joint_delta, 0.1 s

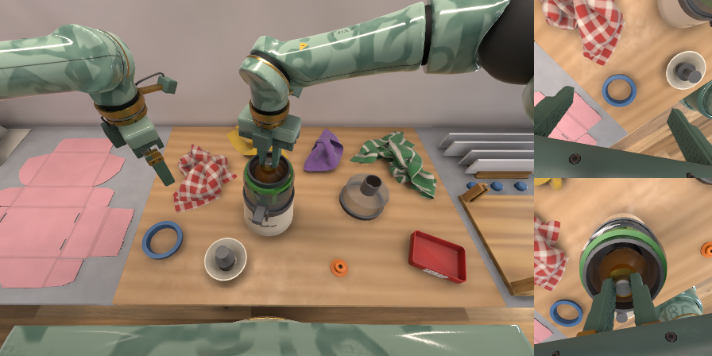R joints 105 8 -113 88 -101 82 -106, 452 -6 260, 0 0 -100, -38 -92 0, 19. L joints 100 51 -101 113 121 -99 39, 427 228 289, 1 0 -100, -80 -60 0, 110. Torso joints 415. Base. Head 0 54. Camera 115 -1 662, 58 0 -81, 0 -100 0

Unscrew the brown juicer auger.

R508496491502517483226481 L500501500500500500499500 B500500500
